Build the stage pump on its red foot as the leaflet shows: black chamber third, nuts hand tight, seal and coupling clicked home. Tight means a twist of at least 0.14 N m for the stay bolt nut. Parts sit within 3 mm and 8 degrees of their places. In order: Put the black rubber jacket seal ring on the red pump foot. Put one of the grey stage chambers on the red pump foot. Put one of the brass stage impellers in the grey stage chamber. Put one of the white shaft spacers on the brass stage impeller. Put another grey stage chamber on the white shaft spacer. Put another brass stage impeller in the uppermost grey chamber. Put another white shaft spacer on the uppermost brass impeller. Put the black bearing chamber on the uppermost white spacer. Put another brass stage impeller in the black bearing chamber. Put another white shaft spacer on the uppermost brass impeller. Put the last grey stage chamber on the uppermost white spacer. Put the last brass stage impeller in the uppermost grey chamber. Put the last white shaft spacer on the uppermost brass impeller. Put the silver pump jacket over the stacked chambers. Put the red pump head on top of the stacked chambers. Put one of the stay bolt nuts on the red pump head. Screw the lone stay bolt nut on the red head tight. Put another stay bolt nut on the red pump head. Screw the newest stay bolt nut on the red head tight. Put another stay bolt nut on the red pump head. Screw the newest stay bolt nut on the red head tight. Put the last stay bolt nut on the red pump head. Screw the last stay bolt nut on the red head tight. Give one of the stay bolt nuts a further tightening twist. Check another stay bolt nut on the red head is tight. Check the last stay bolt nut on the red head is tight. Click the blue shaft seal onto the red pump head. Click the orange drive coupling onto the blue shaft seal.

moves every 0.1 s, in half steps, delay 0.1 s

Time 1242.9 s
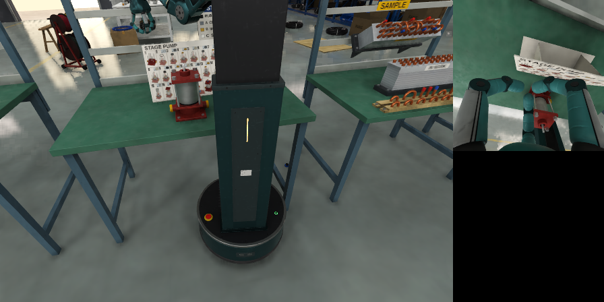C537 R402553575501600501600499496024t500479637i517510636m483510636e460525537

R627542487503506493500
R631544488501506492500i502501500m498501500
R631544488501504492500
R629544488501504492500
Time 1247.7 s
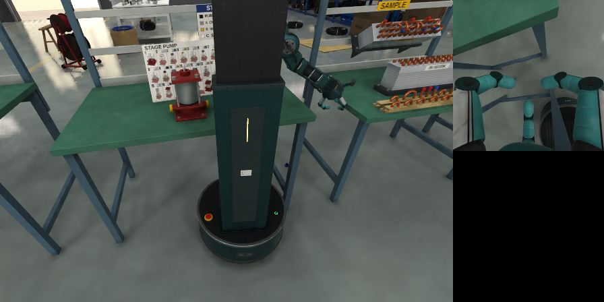C537 R642637521540589522446542427047t500468637i527516636m473516637e559551493

R507522430518572532500
R508520434515568527500
R505516450508554520500
R504510466506536513500
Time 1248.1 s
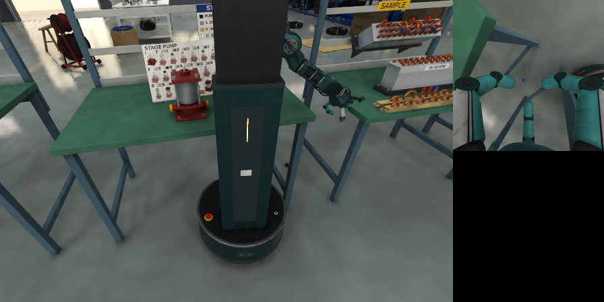C537 R643642507529594517410533470047t500468637i527516636m473516637e560550491

R503504484501516506500
hold
hold
R497490506497492495500
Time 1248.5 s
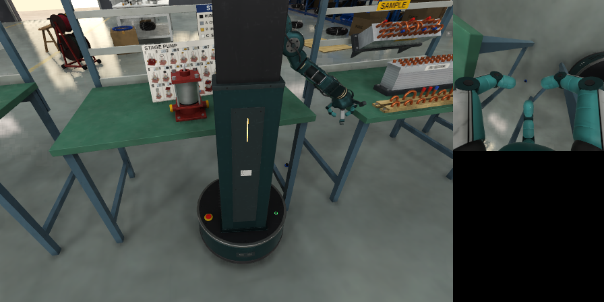C537 R643643504527595515406529481047t500468637i527516636m473516637e562549491

R490480510493480493500
R474470517487464493500
R461464521481450492500
R446458524477440494500
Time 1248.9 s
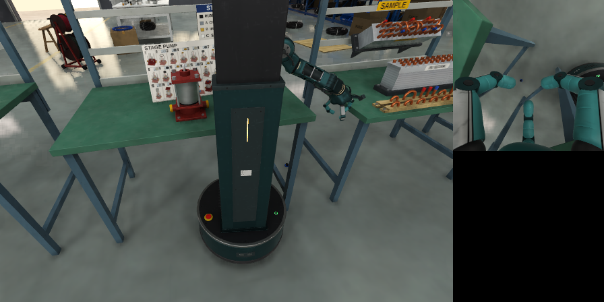C537 R640638506528595514413531461047t500468637i527516636m473516637e554554491

R438452527474430495500
R434450528472426495500
R429454529471424494500
R425462531470424496500
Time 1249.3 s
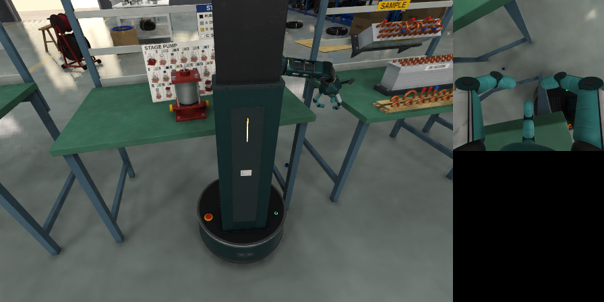C537 R627629512527596508445522419047t500468637i527516636m473516637e539560491

R423468530472424497500
R419474529472424497500
R417478529472424497500
R417482529472422497500
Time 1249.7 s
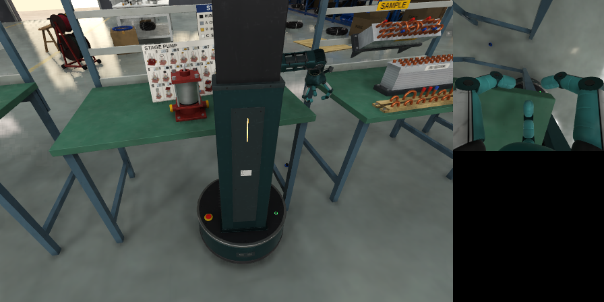C537 R610622518527596501496503400047t500468637i527516636m473516637e529562492

R417484529472424497500
R415484529472424499500
R415486529471424501500
R419486527471426501500
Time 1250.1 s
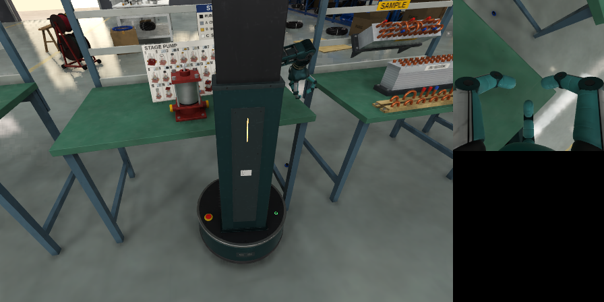C537 R592618523530595496548481415047t500468637i527516636m473516637e521563492

R424488526473430501500
R441490521479446502500
R461494515485464503500
R480498508493480503500
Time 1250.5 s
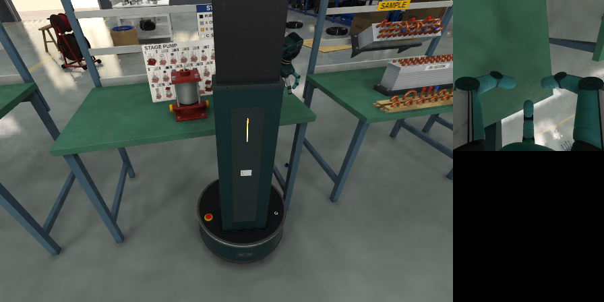C537 R578616527532594493579469448047t500468637i527516636m473516637e516563491

hold
hold
hold
B500500501
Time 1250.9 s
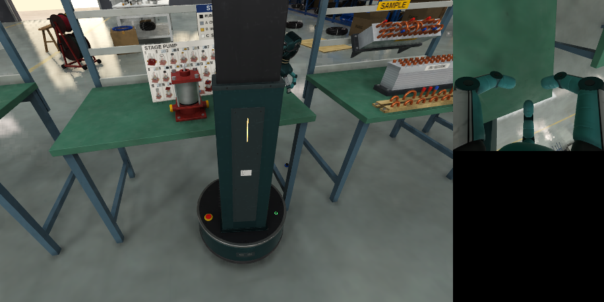C537 R577616528532595493583469453047t500468637i527516636m473516637e516563491

B498500505
B496500513
B493500523
B490500532
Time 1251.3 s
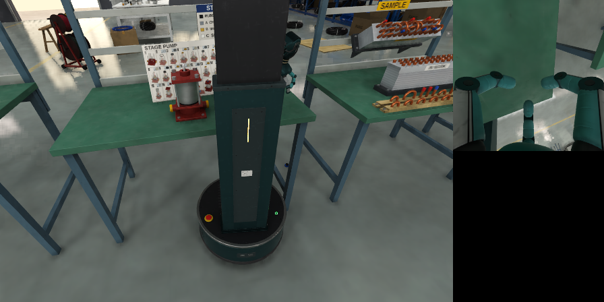C537 R575616529532595494584469455047t500468637i527516636m473516637e516563491

R498498500 B487500539
B484499546
R498500500 B482499554
B480499560
